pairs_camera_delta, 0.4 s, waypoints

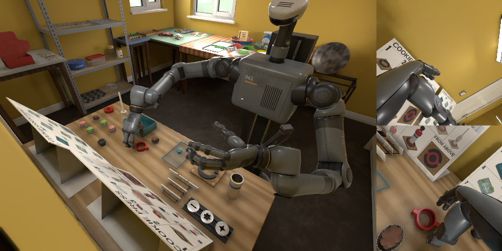R -249 70 870, -1 78 62, -38 57 -73, 68, tips 17 4 124, 27 89 125, 6 89 125, -13 41 67. L 46 29 473, -78 -52 36, 61 -48 64, 96, tips 17 13 122, 29 -106 123, 6 -107 125, -18 -107 121. Base. Camera 647, 2 -79 -62

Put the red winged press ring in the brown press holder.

R: position x=+17 y=+21 z=+9 rotation rx=+0.0 ry=-2.3 rz=-2.4 grip=-1 thumb thumb_x=+1 thumb_y=+0 thumb_z=+0 index index_x=+0 index_y=+0 index_z=+0 middle middle_x=+0 middle_y=+1 middle_z=+0 ring ring_x=+0 ring_y=+0 ring_z=+1 | L: position x=+0 y=+0 z=+0
